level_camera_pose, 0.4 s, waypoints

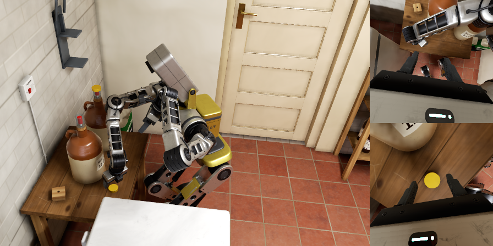R -293 1309 1162, -23 94 25, 73 0 68, 72. L -134 963 1187, -51 85 9, 17 0 99, 62. Base. Camera 1984, 3 62 78, 100 -5 0
R427827541477594525573500568072 L466741547449585509517500599062 B500500500

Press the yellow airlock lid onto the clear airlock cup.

R427829541477594525573500568072
